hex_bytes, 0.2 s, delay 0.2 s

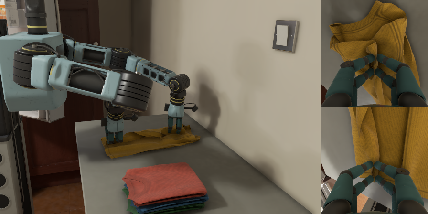R -185 486 1080, -15 91 39, 34 42 -84, 0, tips 19 -10 129, 19 6 127, -19 8 128, -19 -9 129. L 66 474 1162, -6 99 16, -1 16 -99, 0, tips 19 10 128, 19 -6 128, -19 -8 129, -19 8 128. Base. Camera 1292, 1 30 95, 100 -2 0

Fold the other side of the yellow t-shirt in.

7FC8067EA800800800FFF7FB7DB81A80083D83A8008388338007C38317FD8097FE800800800FFF8038268198007CD82D8007C682E80083C834800800800
